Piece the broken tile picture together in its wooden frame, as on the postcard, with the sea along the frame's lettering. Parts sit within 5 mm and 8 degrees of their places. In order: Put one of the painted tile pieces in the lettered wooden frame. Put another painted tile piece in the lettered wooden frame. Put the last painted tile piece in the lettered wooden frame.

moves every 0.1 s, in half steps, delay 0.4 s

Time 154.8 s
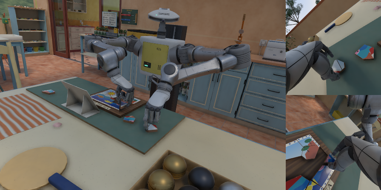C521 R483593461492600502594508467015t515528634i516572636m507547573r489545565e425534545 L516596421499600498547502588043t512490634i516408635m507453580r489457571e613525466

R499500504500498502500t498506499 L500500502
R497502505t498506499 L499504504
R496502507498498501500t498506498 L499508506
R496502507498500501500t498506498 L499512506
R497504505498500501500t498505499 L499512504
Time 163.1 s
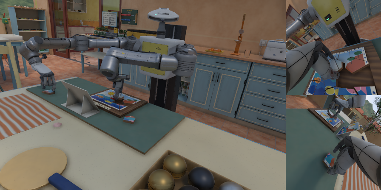C521 R371597500502600499588498452041t512511634i516590636m507547580r489543571e395540581 L474594489502599515488515402033t513486634i516422636m507452568r489454561e552538461

R503504503 L502510500t499491499
L501510502t499491499i501509498
L503506503t499492499
Lt499491500
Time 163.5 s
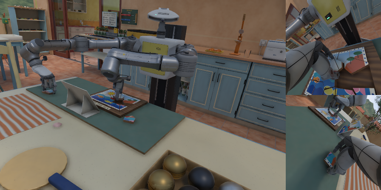C521 R372600500502600499588498452041t512511634i516590636m507547580r489543571e395542581 L475595489502599515489515402033t513486634i516422636m507452568r489454561e552539460

Lt499491500i501508499
L502502500t499490500
Lt499490499
Lt499491499
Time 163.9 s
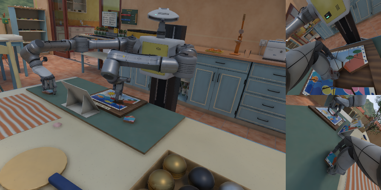C521 R372601500502600499588498452041t512511634i516590636m507547580r489543571e395542581 L474597489502599515489515402034t512487634i517422635m507452568r489454561e552540460

Lt499491499
Lt499492499
L503502503498498500500t498493499i500507499m500500501r500500501
L503502505t498494499i500506499m500500502
Lt498495500i500505500m500501503r500501502
Rt501502500 Lt499495500i501503500
